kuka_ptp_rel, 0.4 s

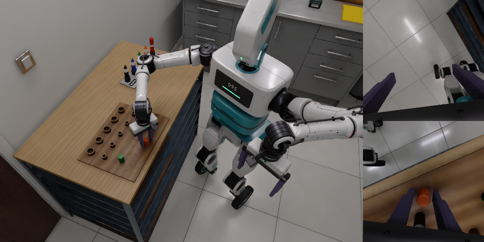R joints 75 43 -79 97 -101 92 148, 482 -216 32, 0 0 -100, 99 -11 0, 42. L joints -17 130 36 103 130 -93 32, 388 327 308, 0 0 -100, 0 -100 0, 128. Torso joints 381. Base. Camera 865 448 1129, -43 -46 -78, -74 67 1

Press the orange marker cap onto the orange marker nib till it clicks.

R: GRIP(14.6)
